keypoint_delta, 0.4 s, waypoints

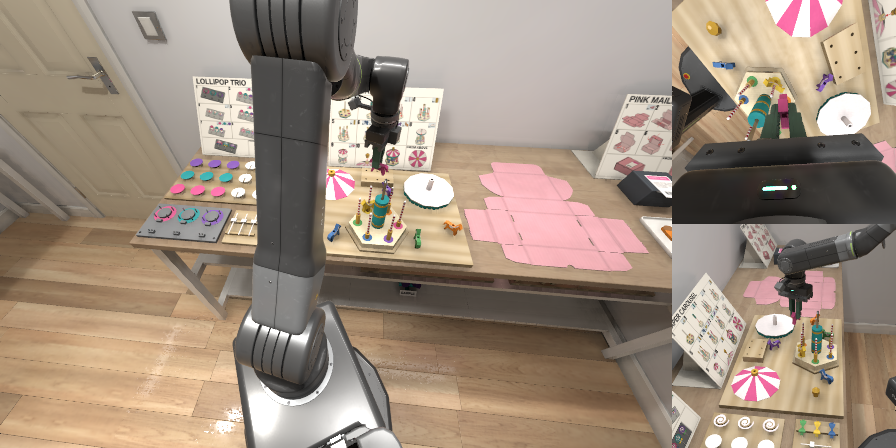R 117 456 608, -1 100 0, 48 0 88, 12. Camera 685, 0 77 64, 100 0 0

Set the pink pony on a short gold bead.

R553503474491499515510499483
